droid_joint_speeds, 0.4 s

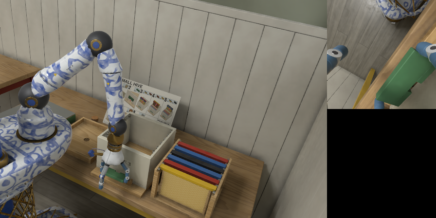R joints 47 40 -20 130 20 15 -90, 170 -315 817, -14 -2 -99, 98 13 -14, 117, tips 0 -64 148, 60 29 146, -61 30 146. Torso joints 573. Base. Camera -560 -905 1714, 77 41 -49, 53 -84 14

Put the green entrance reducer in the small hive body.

[-0.09, 0.08, 0.03, -0.06, 0.04, -0.01, 0.09, 0.28, 0.000, 0.000, 0.000, 0.000, 0.000, 0.000, 0.000, 0.000, 0.000, 0.000, 0.000, 0.000, 0.000]
